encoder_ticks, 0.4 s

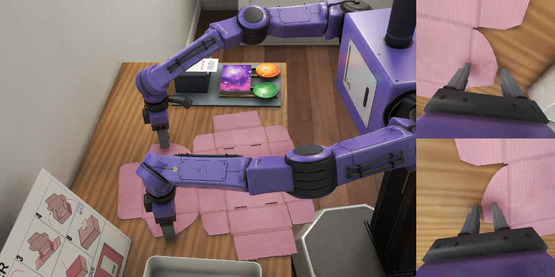R joints 95 9 67 42 -38 -92 56, 657 -104 21, -2 9 -100, -2 100 9, 30. L joints 99 23 62 53 -39 -89 51, 652 206 22, -1 -7 -100, -1 100 -7, 68. Torso joints 657. Base. Camera 555 937 980, -2 -73 -68, -99 9 -7
3125,2152,2813,2529,1617,998,2681,30,3172,2310,2757,2652,1610,1033,2631,68,657,0,0,2048

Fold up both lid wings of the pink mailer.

3105,2110,2808,2474,1614,1007,2670,30,3156,2282,2753,2624,1604,1051,2627,68,657,0,0,2048
